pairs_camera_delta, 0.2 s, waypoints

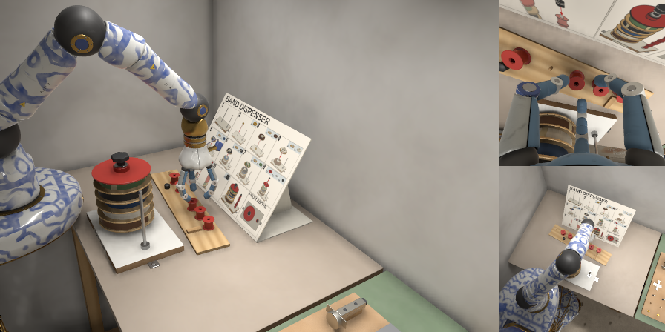R -150 74 1176, -4 89 45, 34 44 -83, 44, tips 0 -31 147, 26 15 147, -26 15 147. Base. Camera 676, 4 -89 -46

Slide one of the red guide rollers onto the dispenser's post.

position x=-2 y=+17 z=+9 rotation rx=-0.5 ry=+0.0 rz=-0.2 grip=-1 thumb thumb_x=+0 thumb_y=+1 thumb_z=+0 index index_x=-1 index_y=-1 index_z=+0 middle middle_x=+1 middle_y=+0 middle_z=+0
